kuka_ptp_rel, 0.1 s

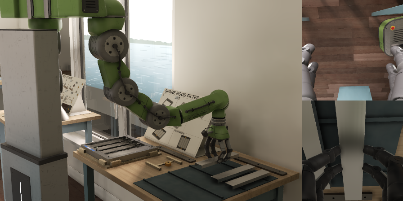R joints 19 15 24 62 135 126 36, 543 -354 56, 1 0 -100, 17 99 0, 34, tips 18 -25 146, 18 24 146, -18 24 146, -18 -25 146. L joints 62 -17 69 61 120 148 134, 270 551 149, 0 0 -100, -23 -97 0, 126, tips 18 74 147, 18 -74 147, -18 -74 147, -18 74 147. Torso joints 788. Base. Camera -784 -1225 626, 71 68 -20, 69 -73 0

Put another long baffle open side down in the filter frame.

R: PTP_REL {A1 -2.71, A2 -2.90, A3 1.60, A4 2.42, A5 -2.15, A6 2.19, A7 1.06}
R: GRIP(18.9)
